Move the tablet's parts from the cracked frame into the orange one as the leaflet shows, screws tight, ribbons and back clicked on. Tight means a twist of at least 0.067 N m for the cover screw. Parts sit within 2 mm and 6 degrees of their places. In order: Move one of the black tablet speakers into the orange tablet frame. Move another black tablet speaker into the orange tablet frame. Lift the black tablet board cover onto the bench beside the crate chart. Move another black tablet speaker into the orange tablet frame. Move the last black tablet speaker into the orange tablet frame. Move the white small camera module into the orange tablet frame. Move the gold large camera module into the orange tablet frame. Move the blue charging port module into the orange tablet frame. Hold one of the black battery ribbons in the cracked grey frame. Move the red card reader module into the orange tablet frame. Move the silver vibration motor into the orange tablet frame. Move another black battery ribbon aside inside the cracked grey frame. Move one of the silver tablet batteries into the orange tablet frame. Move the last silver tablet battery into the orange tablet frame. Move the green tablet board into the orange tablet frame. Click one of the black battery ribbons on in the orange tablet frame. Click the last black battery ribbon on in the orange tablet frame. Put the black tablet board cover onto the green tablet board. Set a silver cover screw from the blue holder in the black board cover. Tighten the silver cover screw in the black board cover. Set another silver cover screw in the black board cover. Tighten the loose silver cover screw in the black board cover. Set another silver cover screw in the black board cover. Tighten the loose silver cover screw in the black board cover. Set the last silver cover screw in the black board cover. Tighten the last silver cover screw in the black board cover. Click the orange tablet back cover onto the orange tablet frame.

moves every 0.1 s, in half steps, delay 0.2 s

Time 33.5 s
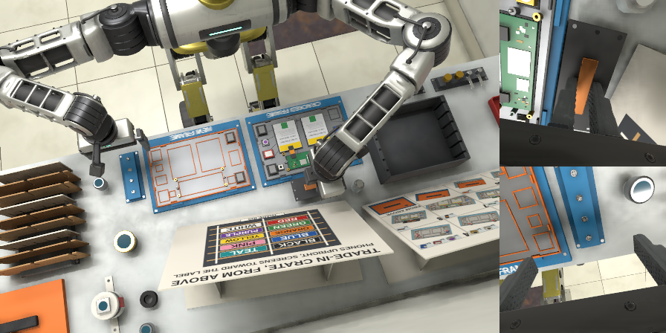C573 R413728330500600500403500476110e351689362 L532744313500600500524500403015e577673368

L500508500
hold
hold
hold
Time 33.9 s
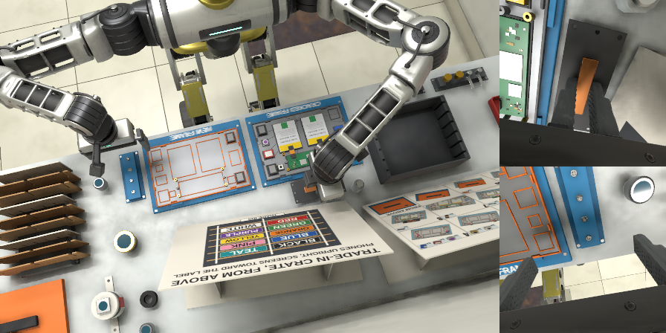C573 R413728330500600500403500476110e351689362 L532745313500600500524500403015e577674367

L499502502
L500504500
L500504500
L500504500
hold
L499502502
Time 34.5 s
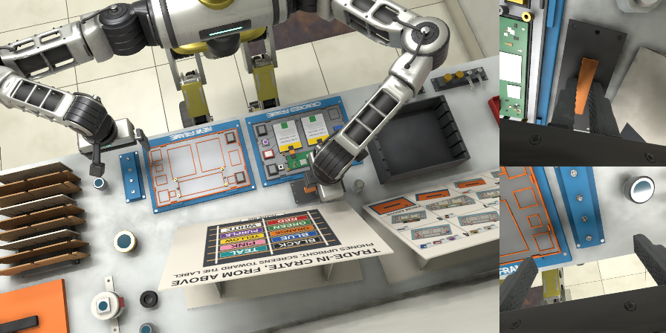C573 R413728330500600500403500476110e351689362 L532746313500600500524500403015e577674367

L498502499
L498504499
L500504500
L502504501
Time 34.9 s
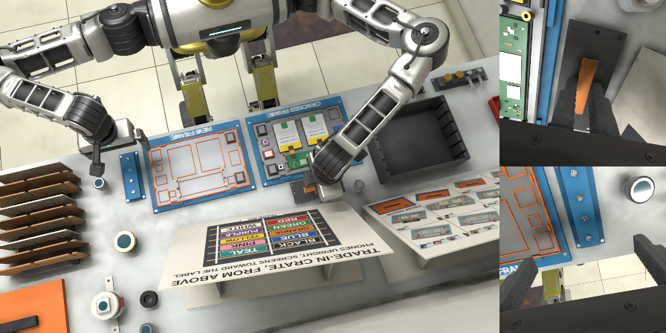C573 R413728330500600500403500476110e351689362 L531746313500600500524500403015e577675367

hold
L500502500
L500502500
L499504502
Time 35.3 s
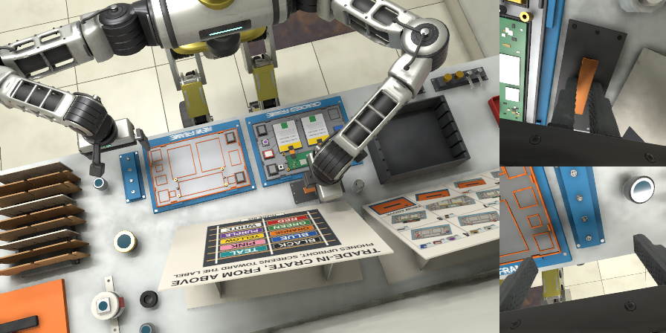C573 R413728330500600500403500476110e351689362 L532747313500600500524500403015e577675367

hold
L500502500
L500504500
L500504500
